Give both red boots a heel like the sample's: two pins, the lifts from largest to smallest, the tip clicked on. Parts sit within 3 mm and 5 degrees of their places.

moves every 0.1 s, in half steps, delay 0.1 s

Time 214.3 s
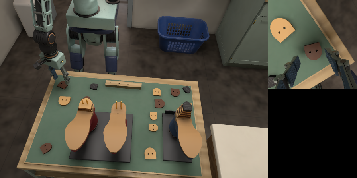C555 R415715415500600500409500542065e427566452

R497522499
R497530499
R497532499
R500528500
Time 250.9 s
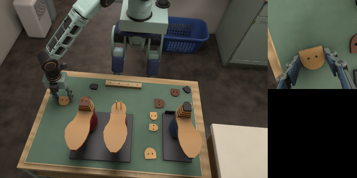C555 R421725391500600500600500499058e479600430

hold
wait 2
R500494500
R500484500
R502460499500496500500
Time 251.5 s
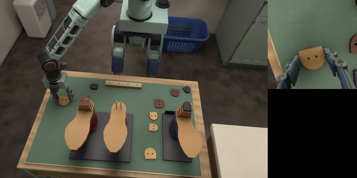C555 R421724391500600500600500499058e479599430

R507438496500490500500
R518414491500476500500
R528400488500460500500
R541390483502446499500
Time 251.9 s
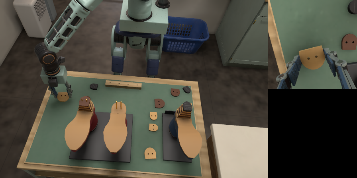C555 R424709389499600499599501513058e484587435

R549390478502436499500
R556396473502428499500
R564402471501422497500
R570408465501414497500
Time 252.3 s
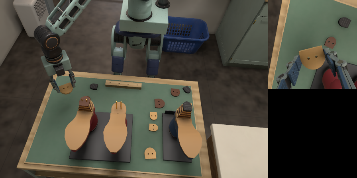C555 R434688385499600500584501554058e490577440

R572418461502410499500
R577430457500408500500
R578444456500410500500
R578456456500408500500
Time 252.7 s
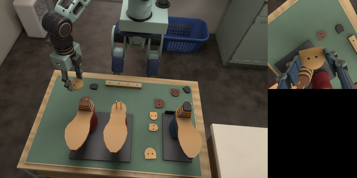C555 R452668375500600500524500597058e497569446

R579466453502406499500
R578478451501408497500
R579488448499408498500
R579496448500410500500
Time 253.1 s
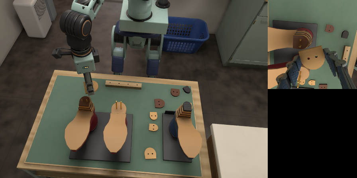C555 R467661366500600500462500593058e500569445

R579502446500408500500
R574510449500412500500
R566514454499420498500
R555516463499430498500
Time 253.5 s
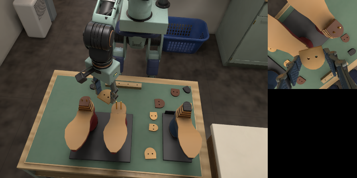C555 R484662355499600501412499547058e502574439

R541516471499446498500
R525514480499466498500
R514512489498482501500
R505508497498492501500
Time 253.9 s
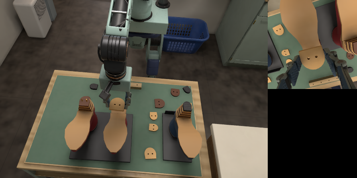C555 R494665348500600500400500506058e504580434

hold
hold
hold
R500500512
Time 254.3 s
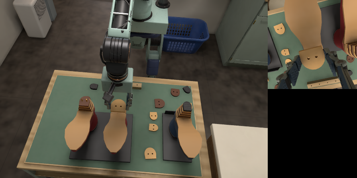C555 R494666347500600500400500504058e504580434

R500502523
R499504533
R499508533502502499500
R499508526e491484517
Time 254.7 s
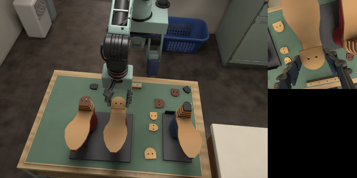C555 R494667353500600499400500504058e504574438

R500510519
R499508510
R500508504
R501510502
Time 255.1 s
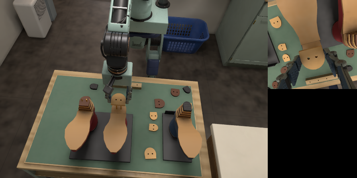C555 R494669356500600500400500505058e502573440

R500510500
R500512500
R500512500
R500508500
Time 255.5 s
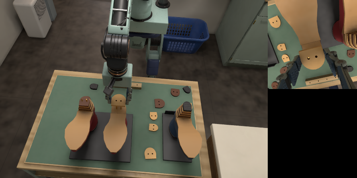C555 R494671356500600500400500505058e502574439

hold
hold
R500514500
R500530500
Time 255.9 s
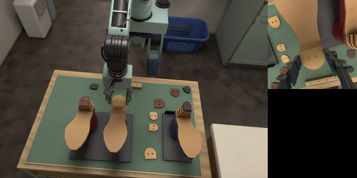C555 R494672356500600500400500505058e502574439

R500542500
R500544500500498500500
R500540500
R500532500
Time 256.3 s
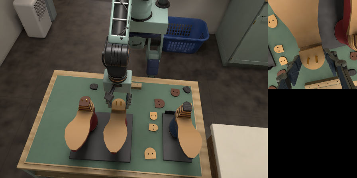C555 R494681356500600501400500504058e502577436

R500520500
R500512500500500500515
hold
hold
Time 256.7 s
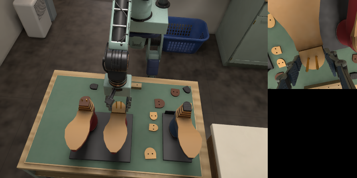C555 R494685357500600500400500504061e501578436

hold
hold
hold
R500494500
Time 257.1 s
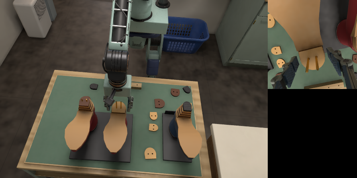C555 R494685356500600500400500504073e501578436

R501488502
R501482506498506501500
R502478515500514500500
R510482532500530500500
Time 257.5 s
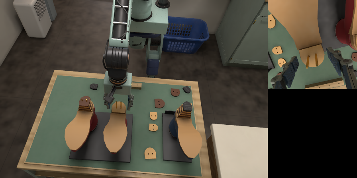C555 R494682358500600500400500509073e502575438

R519494547500546500500
R540510555500558500500
R562524556500568500500
R578538549500568500500
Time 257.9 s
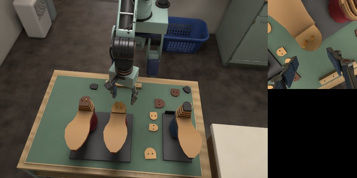C555 R503683369500600499413500550073e510567445

R588546543502566499500
R592552541502564499500
R591554539500562500500
R589558540500560500500
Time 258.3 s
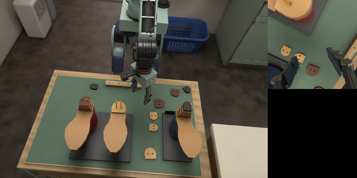C555 R523695379500600499447500585073e522566445

R586560539502558499500
R579560535502552499500
R571558530500546500500
R557552525500536500500
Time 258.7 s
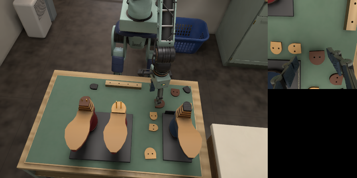C555 R541708386500600500485500599073e536571443

R540542516500526500500
R522530510500516500500
R509518504
R503508501
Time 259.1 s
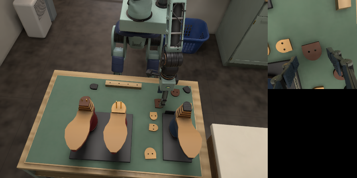C555 R547715389499600500498500600073e541574441

R500502500499500498500
hold
hold
R497510499
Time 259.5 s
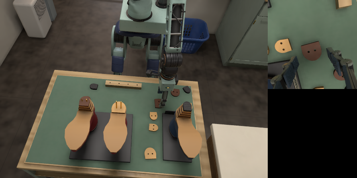C555 R547715389500600500499500600073e541574441

R496522500
R496532500
R497534499
R496528498
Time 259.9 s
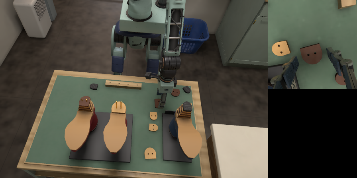C555 R546721389500600500498500600073e541578437

R497520499
R500512500
R500508500
hold
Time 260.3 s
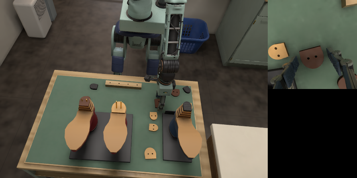C555 R545725389500600500498500600073e541580436

hold
R500498500500500500470
hold
R500500500
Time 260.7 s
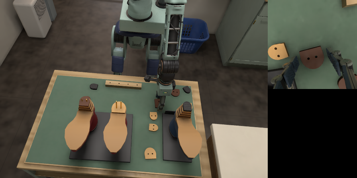C555 R545725389500600500498500600068e541580436

hold
hold
hold
hold
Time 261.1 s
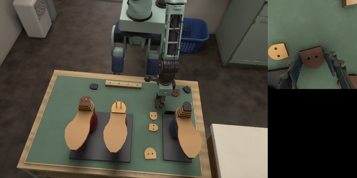C555 R545725389500600500498500600055e541580436

hold
hold
hold
R500494500
R500484500
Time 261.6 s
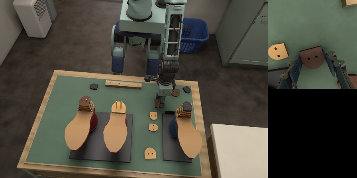C555 R545725389500600500498500600055e541580436

R495462496500496500500
R489440490500490500500
R475420478500476500500
R461406465500464500500
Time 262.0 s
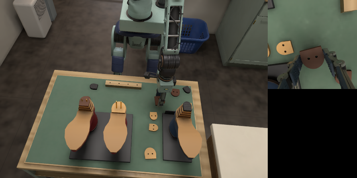C555 R543712386500600499489501599055e537573441

R450402455503456501500
R445404451501450502500e445476517
R442406449500446500500
R439410448500446500500
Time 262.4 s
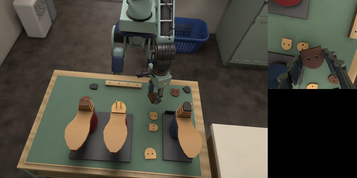C555 R531691376500600500454500589055e526567446

R437410445500444500500
R436416443500442500500
R429420440500438500500
R426430439500436500500
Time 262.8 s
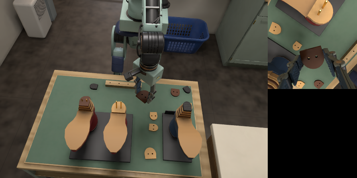C555 R516671363500600500420500560055e516567445

R421446438500434500500
R419466441500436500500
R429492451500448500500
R442508462498458501500
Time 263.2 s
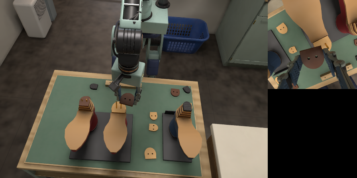C555 R499663351501600500402501517055e506576437

R463516478498474501500
R484514489498488501500
R495508496
R499504498
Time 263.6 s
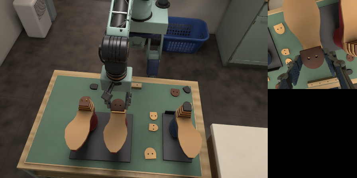C555 R494666348500600500400500505055e503579434

hold
hold
R500502512
R503504524
R502504531
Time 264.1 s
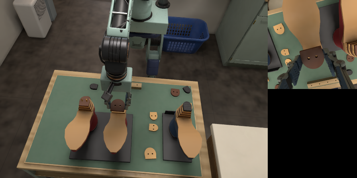C555 R494666349500600500400500505055e503577436

R501506532
R501508525502502499500
R501508518
R501508509
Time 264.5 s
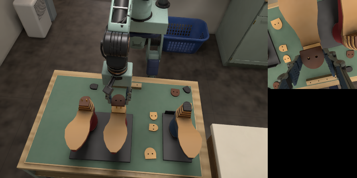C555 R494668356500600500400500506055e503573440

R499508503
R499510503
R498512501
R500512500
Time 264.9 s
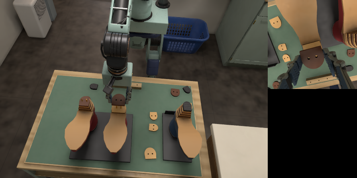C555 R494670357501600500400501506055e503573440

R500512500
R500508500
hold
R500500500
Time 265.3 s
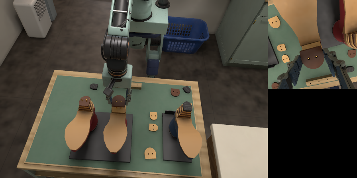C555 R494672356500600500400500506055e503574439

hold
R500502500
R500512500
R500524500
R500534500500498500500
R500538500
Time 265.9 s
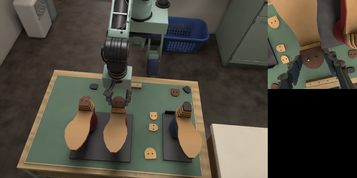C555 R494675356501600500400501506055e503575438

R500534500
R499526498
R500518500
R500510500498500501515
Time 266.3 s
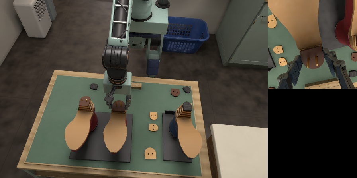C555 R494682356501600500400501505055e503577436

R500504500
hold
hold
hold
